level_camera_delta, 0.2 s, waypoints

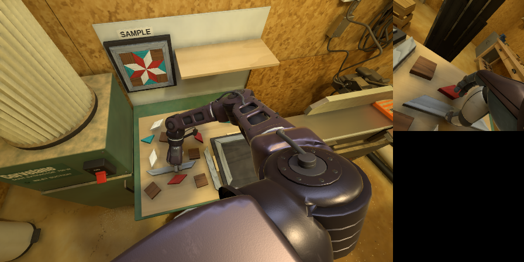R -75 683 253, 0 100 0, -6 0 -100, 38, tips 12 14 105, 20 64 105, 5 64 105, -8 34 55, -18 32 50. Base. Head -32 58. Camera 758, 0 85 53, 100 0 0

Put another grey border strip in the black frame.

R463510494500474500501t500500500i500501500m500500500r500500499l500500500 B500500500
